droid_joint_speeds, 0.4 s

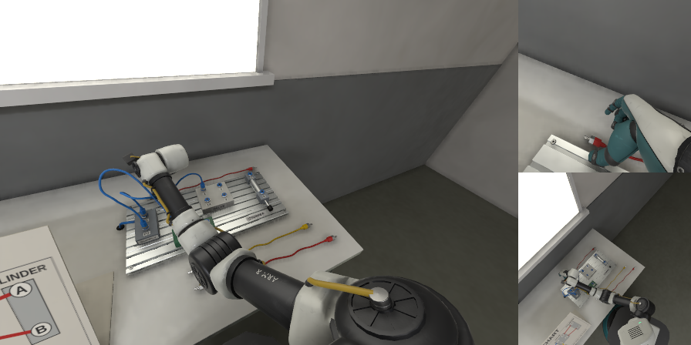R joints 53 -6 64 3 -69 24, 722 -127 39, 9 37 -92, 97 -23 0, 51, tips 15 2 124, 15 92 125, 6 44 74, -10 40 66, -22 39 60. Torso joints 259. Base. Head -41 36. Camera 113 -60 565, 55 -53 -65, -65 -76 7

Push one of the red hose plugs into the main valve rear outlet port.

[0.06, 0.02, -0.28, 0.03, 0.21, -0.02, 0.48, 0.000, 0.000, 0.000, 0.000, 0.000, 0.000, 0.000, 0.000, 0.000, 0.000, 0.000, 0.000, 0.000, 0.000, 0.000, 0.000, 0.000, 0.000, 0.000, 0.00, 0.00]
